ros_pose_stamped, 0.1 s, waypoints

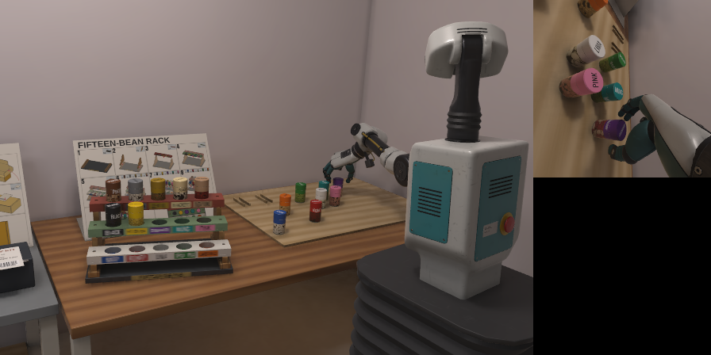R 748 -390 76, 36 -30 -88, 64 76 0, 54, tips 15 12 124, 24 81 126, 6 81 125, -10 40 66, -22 39 59. Base. Camera -567 932 612, 77 -57 -28, -59 -81 4
pose: {position: {x: 0.7476, y: -0.3899, z: 0.0756}, orientation: {x: 0.333, y: 0.911, z: -0.081, w: 0.230}}
gripper: {position: 0.0542}
thumb: {thumb_x: 0.0150, thumb_y: 0.0121, thumb_z: 0.1245}
index: {index_x: 0.0235, index_y: 0.0814, index_z: 0.1256}
middle: {middle_x: 0.0058, middle_y: 0.0813, middle_z: 0.1254}
ring: {ring_x: -0.0097, ring_y: 0.0401, ring_z: 0.0662}
little: {little_x: -0.0215, little_y: 0.0386, little_z: 0.0592}
base: {forward: 0.0000, left: 0.0000, turn_left: 0.000}

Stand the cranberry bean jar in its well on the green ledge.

pose: {position: {x: 0.7481, y: -0.3893, z: 0.0664}, orientation: {x: 0.336, y: 0.910, z: -0.085, w: 0.225}}
gripper: {position: 0.0379}
thumb: {thumb_x: 0.0150, thumb_y: 0.0204, thumb_z: 0.1245}
index: {index_x: 0.0235, index_y: 0.0716, index_z: 0.1257}
middle: {middle_x: 0.0058, middle_y: 0.0725, middle_z: 0.1254}
ring: {ring_x: -0.0098, ring_y: 0.0401, ring_z: 0.0656}
little: {little_x: -0.0213, little_y: 0.0386, little_z: 0.0592}
base: {forward: -0.0001, left: -0.0003, turn_left: -0.001}
